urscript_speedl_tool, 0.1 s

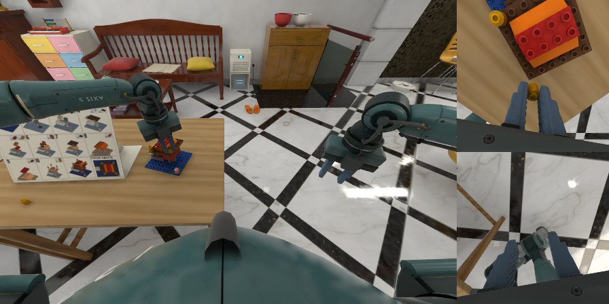R 299 364 256, 0 100 0, 91 0 -43, 39. L -206 373 379, 1 100 0, 83 -1 56, 15. Base. Head -1 46. Camera 510, 0 72 69, 100 0 0

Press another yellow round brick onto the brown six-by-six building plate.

speedl(in_tool([0.000, 0.000, 0.000, 0.00, 0.00, 0.00]), a=5) # right
rq_move(166) # right
speedl(in_tool([0.018, -0.003, -0.001, 0.00, 0.00, 0.00]), a=5) # left
rq_move(255) # left
set_base([0.000, 0.000, 0.00])
set_head([0.00, 0.00])
